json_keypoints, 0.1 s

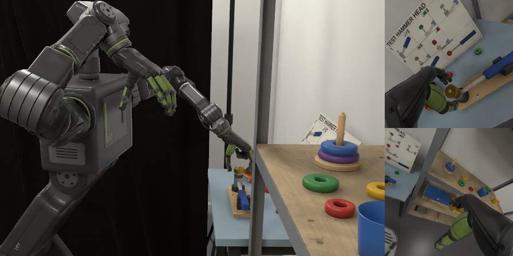R 269 -220 424, 0 0 -100, 100 -1 0, 96, tips 15 -12 123, 21 106 124, 4 106 125, -13 107 122, -28 104 102. L 428 335 96, 0 0 -100, -98 -18 0, 51, tips 15 -14 125, 24 -80 126, 6 -80 125, -10 -41 66, -21 -39 60. Base. Camera 591 -1173 636, -21 94 -25, 98 22 1
{"right": {"points": [269.5, -220.5, 543.9, 211.4, -219.6, 424.0, 327.4, -220.9, 423.9], "thumb": [15.0, -12.1, 123.1], "index": [21.1, 105.7, 124.2], "middle": [4.0, 106.3, 125.3], "ring": [-12.5, 106.7, 121.6], "little": [-28.2, 104.4, 102.2]}, "left": {"points": [427.6, 335.5, 215.9, 393.1, 328.5, 95.8, 463.0, 341.6, 96.0], "thumb": [15.0, -13.6, 124.5], "index": [23.8, -79.7, 125.5], "middle": [6.4, -79.7, 125.0], "ring": [-10.0, -40.6, 65.9], "little": [-21.5, -39.3, 59.7]}, "base": [0.0, 0.0, 0.000]}

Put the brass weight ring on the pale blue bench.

{"right": {"thumb": [14.9, -12.0, 123.1], "ring": [-12.6, 106.7, 121.6]}, "left": {"points": [427.2, 336.5, 216.4, 397.0, 330.3, 96.4, 457.7, 341.6, 96.4], "thumb": [15.0, -18.6, 124.5], "index": [23.8, -74.7, 125.5], "middle": [6.4, -74.6, 125.0], "ring": [-10.0, -40.6, 65.7], "little": [-21.1, -39.4, 59.2]}, "base": [-0.1, 0.1, 0.000]}
